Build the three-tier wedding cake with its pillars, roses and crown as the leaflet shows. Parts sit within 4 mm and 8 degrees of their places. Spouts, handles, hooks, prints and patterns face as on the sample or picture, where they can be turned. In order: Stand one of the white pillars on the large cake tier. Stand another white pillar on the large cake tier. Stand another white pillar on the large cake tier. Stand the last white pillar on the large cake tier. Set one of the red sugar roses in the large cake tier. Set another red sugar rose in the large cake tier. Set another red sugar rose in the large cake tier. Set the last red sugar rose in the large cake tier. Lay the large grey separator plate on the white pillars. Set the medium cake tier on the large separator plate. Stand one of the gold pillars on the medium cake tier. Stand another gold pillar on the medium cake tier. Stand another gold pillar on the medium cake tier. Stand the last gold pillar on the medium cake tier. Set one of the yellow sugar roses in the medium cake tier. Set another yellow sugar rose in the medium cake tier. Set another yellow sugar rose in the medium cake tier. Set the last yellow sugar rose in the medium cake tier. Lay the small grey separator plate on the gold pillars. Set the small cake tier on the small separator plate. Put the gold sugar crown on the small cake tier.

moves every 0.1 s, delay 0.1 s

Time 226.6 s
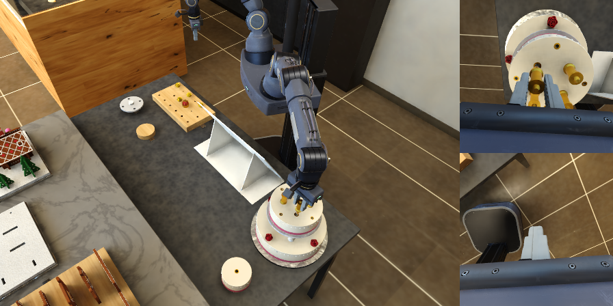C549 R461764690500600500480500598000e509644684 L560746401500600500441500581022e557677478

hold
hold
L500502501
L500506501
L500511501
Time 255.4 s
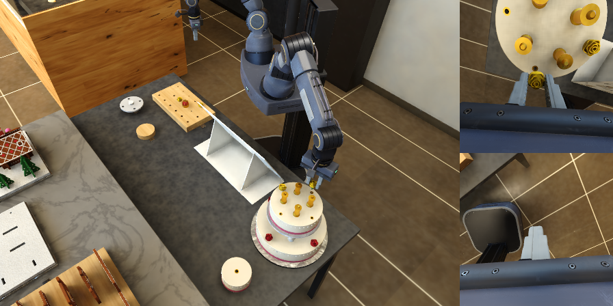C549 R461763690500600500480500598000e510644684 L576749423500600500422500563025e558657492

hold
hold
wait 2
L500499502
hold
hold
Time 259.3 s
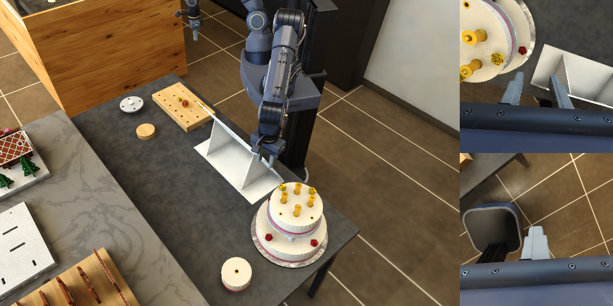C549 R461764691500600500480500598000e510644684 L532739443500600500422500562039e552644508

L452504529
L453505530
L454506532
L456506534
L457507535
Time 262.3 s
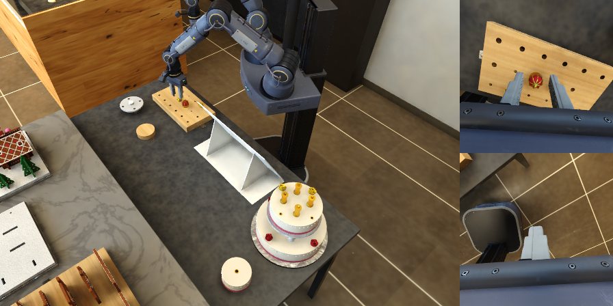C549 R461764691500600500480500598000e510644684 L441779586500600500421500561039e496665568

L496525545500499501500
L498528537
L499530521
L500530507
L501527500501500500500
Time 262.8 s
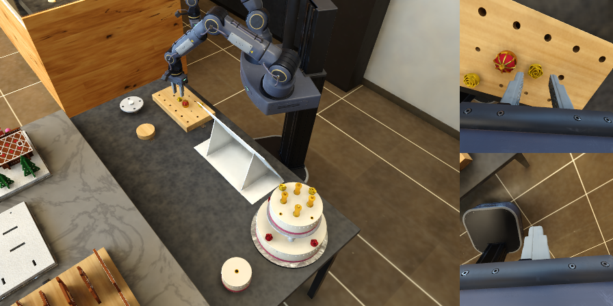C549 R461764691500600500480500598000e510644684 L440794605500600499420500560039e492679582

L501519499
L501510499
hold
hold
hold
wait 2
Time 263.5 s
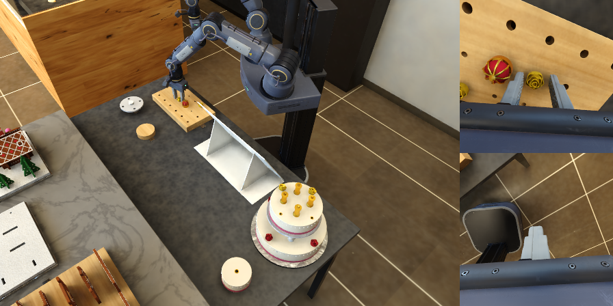C549 R461764691500600500480500598000e510644684 L440801605500600500420500560039e490686583

L502499498
hold
hold
hold
L501499500500500500481
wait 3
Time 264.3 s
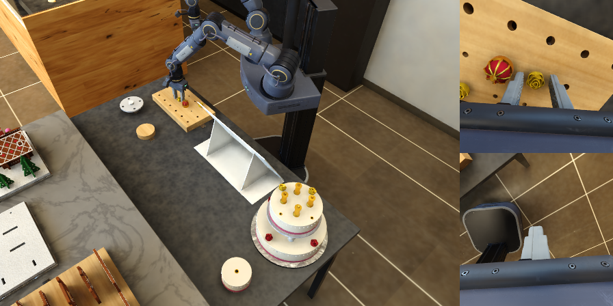C549 R461764691500600500480500598000e510644684 L440801605500600500420500560039e490685583

hold
hold
L501495499500500500491
L502487499
L501478499
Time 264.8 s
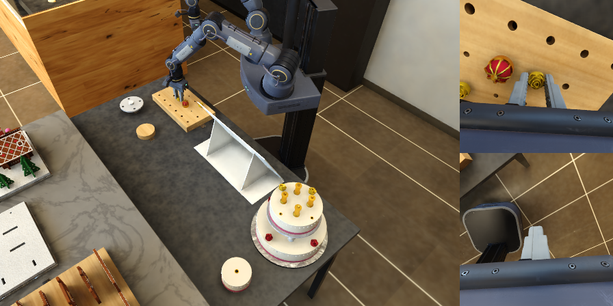C549 R461764691500600500480500598000e510644684 L440800605500600500420500560025e490685583

L501472499
L502467494
L505464485
L508464473
L511467461
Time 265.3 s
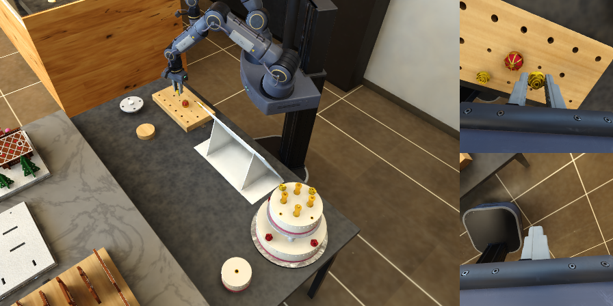C549 R461764691500600500480500598000e510644684 L441784601500600500420500560025e494673580

L513470453
L515475450
L516478450
L516480449
L517480447500501500500
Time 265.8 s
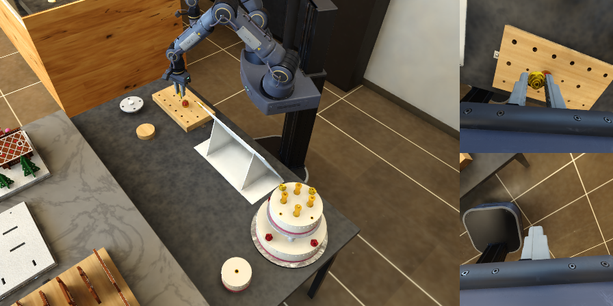C549 R461764691500600500480500598000e510644684 L447770575500600500420500560025e502658564

L518482448
L519483448
L520484448
L521485449
L522486449
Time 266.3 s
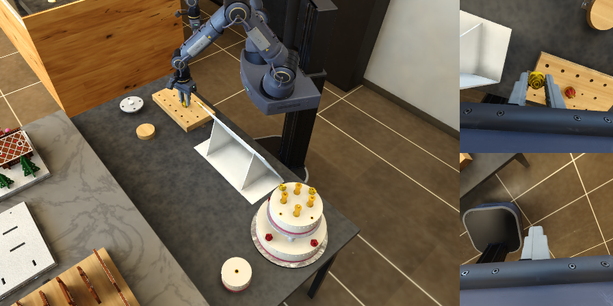C549 R461764691500600500480500598000e510644684 L456760547500600501421499561025e512648546

L523486447
L523487449
L524487449
L524487450
L525488449
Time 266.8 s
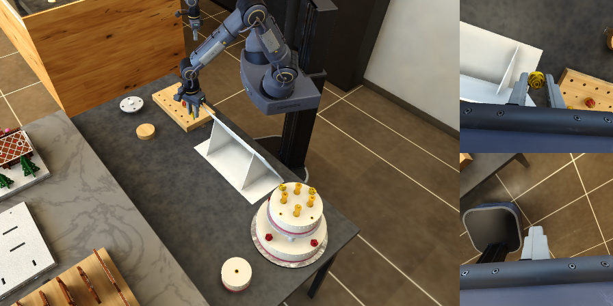C549 R461764691500600500480500598000e510644684 L467753519500600501421499561025e524643532

L526489450499501500500
L527489449
L528489450
L528490452
L529491453
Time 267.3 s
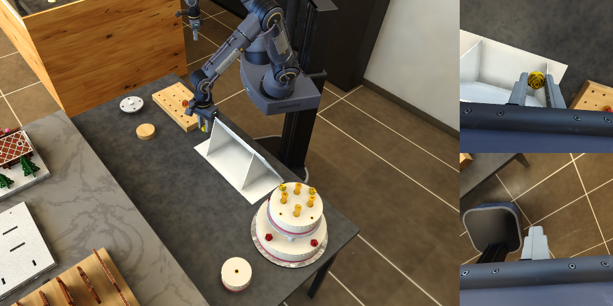C549 R461764691500600500480500598000e510644684 L480748492500600500421500562025e535641522

L530491451
L531492452
L532492452
L532493454
L533493454
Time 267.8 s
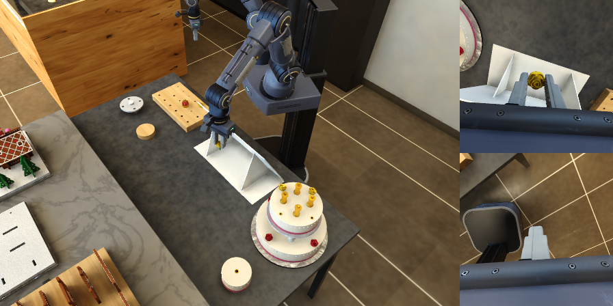C549 R461764691500600500480500598000e510644684 L495743466500600500421500562025e541643515

L534494453500501500500
L535495454
L535496455
L536496455
L536497456
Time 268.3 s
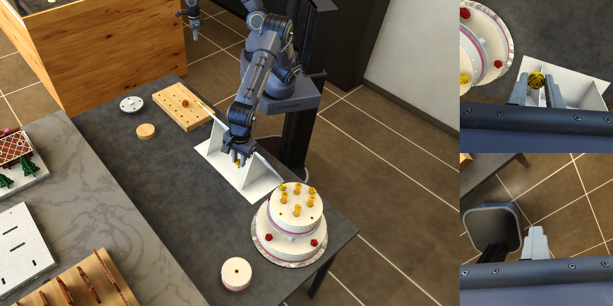C549 R461764691500600500480500598000e510644684 L513741441500600500422500562025e542648506

L537499457
L538500456
L538502457
L538504459
L538509461
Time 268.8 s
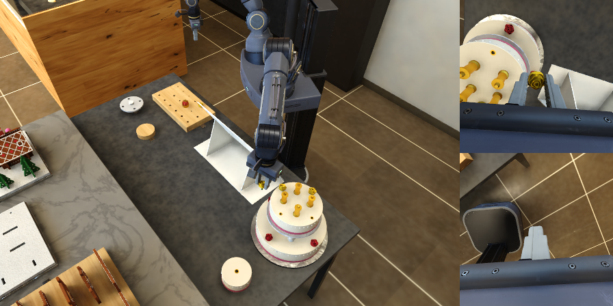C549 R461764691500600500480500598000e510644684 L532741417500600501422499562025e544660492

L536515464499501500500
L529518472
L518518483
L507513494
L502505499
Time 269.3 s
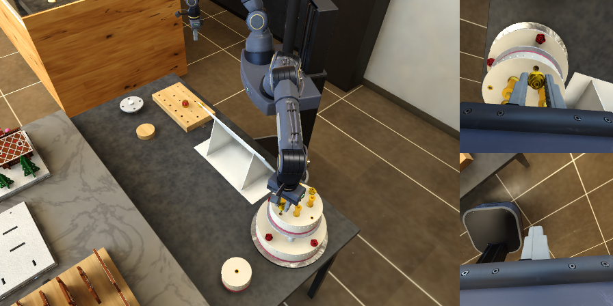C549 R461763690500600500480500598000e510644684 L546750401500600500422500563025e549678479

L501500501
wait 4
L500499502
hold
L500498502
hold
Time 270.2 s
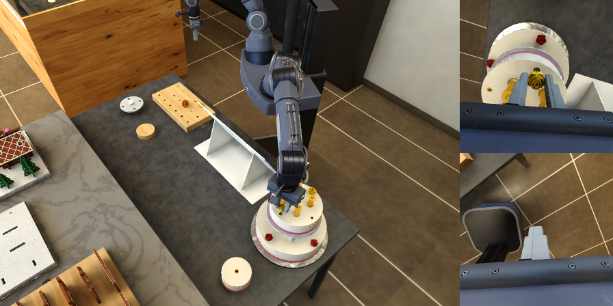C549 R461764690500600500480500598000e510644684 L546751401500600500422500563025e549678479

hold
L501504502
L501510502
L500515502
L501516501
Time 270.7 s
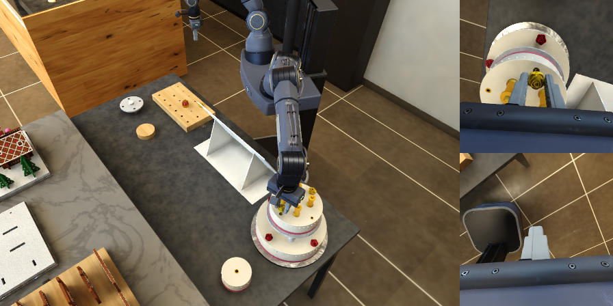C549 R461764691500600500480500598000e510644684 L546753402500600500422500563025e549678479

L501514501
L501513501
L501508501
L501504501
hold
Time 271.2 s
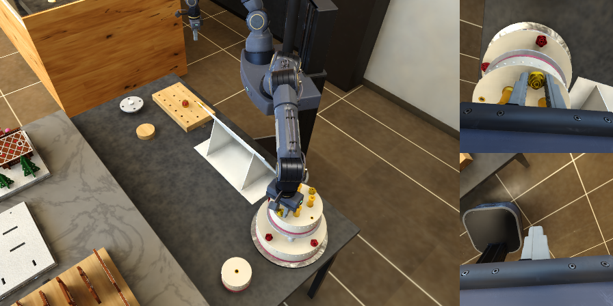C549 R461764691500600500480500598000e510644684 L546759402500600500422500563025e549680478

hold
L501501501500500500511
L501500501500500500514
hold
hold
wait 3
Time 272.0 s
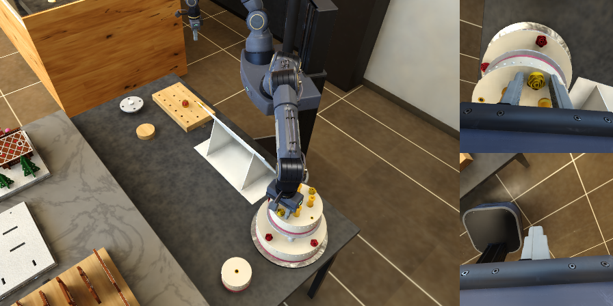C549 R461763690500600500480500598000e510644684 L546759402500600500422500563039e549680478

L501497501
L501490501
L500481501
L497471503
L492465506
L479464514
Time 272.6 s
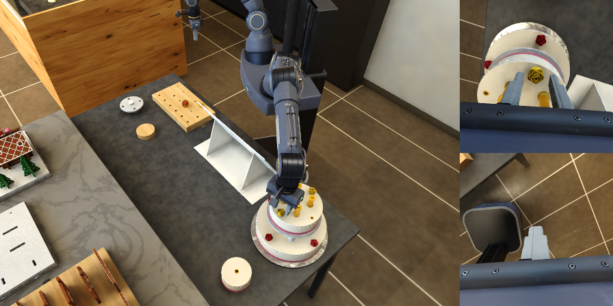C549 R461763690500600500480500598000e510644684 L545752402500600500422500563039e549678479

L467468521
L457473527
L455480530501499500500
L456486532
L455489534
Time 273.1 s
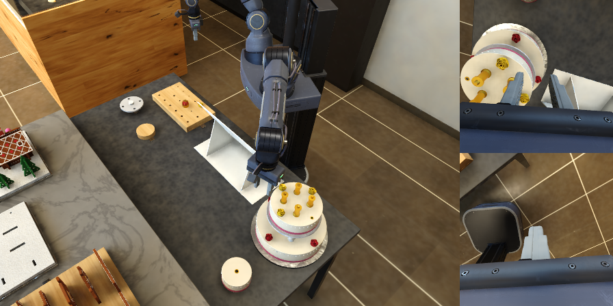C549 R461764691500600500480500598000e510644684 L527737413500600500422500563039e543664489

L455490536500500500500
L457492536
L458495538
L459496540
L461497541
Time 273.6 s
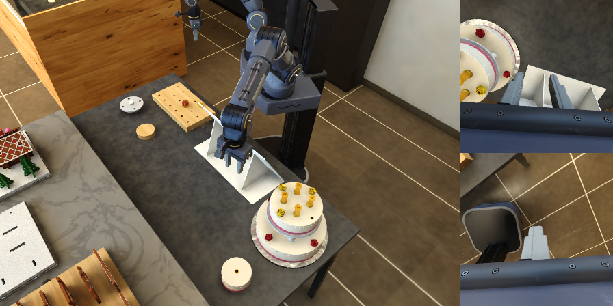C549 R461764691500600500480500598000e510644684 L504733433500600500422500562039e537654501

L461498543
L463500544
L466501545
L468502547500499500500e491491519
L469502549e491492520
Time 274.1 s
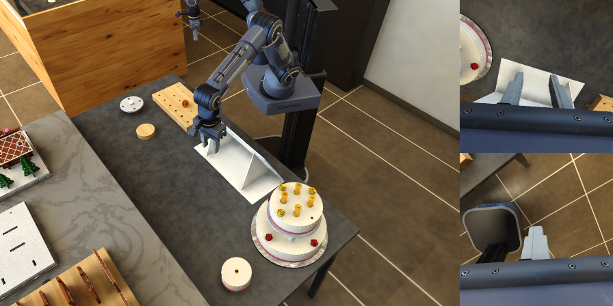C549 R461764691500600500480500598000e510644684 L484733456500600500422500562039e534648511

L472504549
L474505550
L477506551
L479507554
L481508554
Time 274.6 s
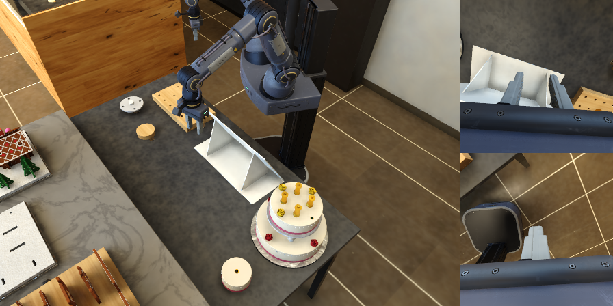C549 R461764691500600500480500598000e510644684 L470735483500600499421500562039e530644521

L484508554
L487509554
L489511554
L491512556501499500500
L493512556
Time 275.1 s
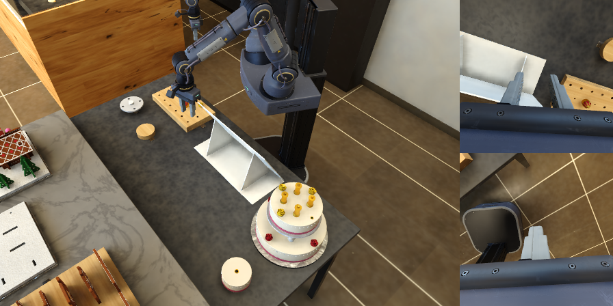C549 R461764691500600500480500598000e510644684 L462740512500600499421500562039e527642530

L495513555
L498514554
L500516554
L502517554
L503518554
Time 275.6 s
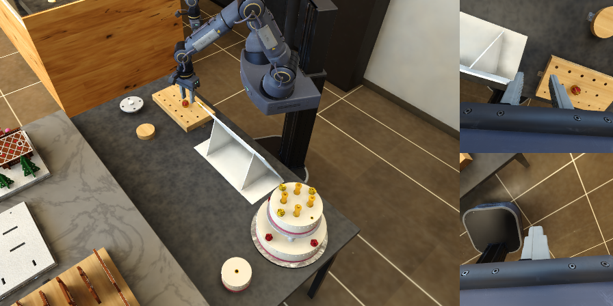C549 R461764691500600500480500598000e510644684 L460748542500600500421500561039e522642542

L504519553
L506521551
L508523550
L510527549
L510530547
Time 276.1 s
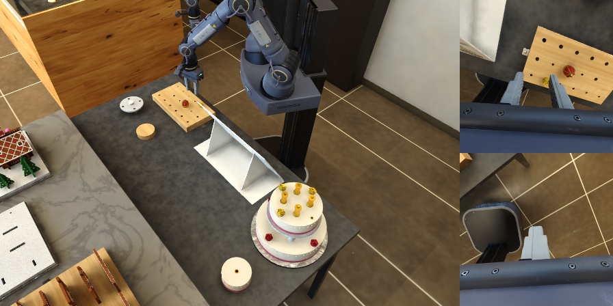C549 R461764691500600500480500598000e510644684 L463759570500600500421500561039e516645557

L509534543500499500500
L509538537
L507546526
L504550515
L502549505
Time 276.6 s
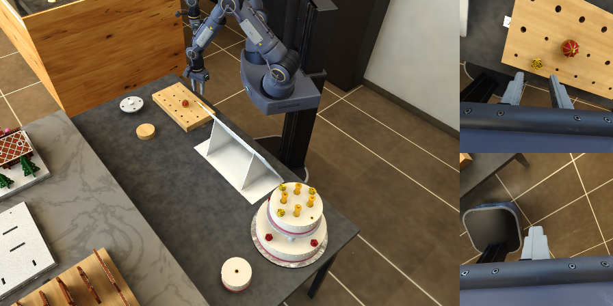C549 R461764691500600500480500598000e510644684 L468780591501600499420501560039e507655575

L502542501
L502533499
L501522499
L501511499
hold
